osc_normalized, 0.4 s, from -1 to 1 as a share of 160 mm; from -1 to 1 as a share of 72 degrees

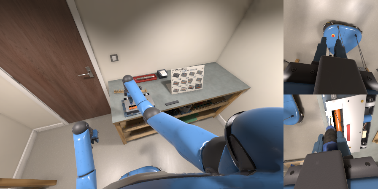R 663 -81 1062, 0 -1 -100, 100 1 0, 30. L 415 235 1005, 0 0 -100, 0 -100 0, 22. Base. Head -16 49. Camera 105 -21 1766, 63 -18 -76, -28 -96 0

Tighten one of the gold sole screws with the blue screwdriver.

[-0.001, -0.001, -0.046, 0.001, 0.002, 0.328, 1.00, 0.000, 0.000, 0.000, 0.000, 0.000, 0.000, 0.53, 0.000, 0.000, 0.000, 0.000, 0.000]
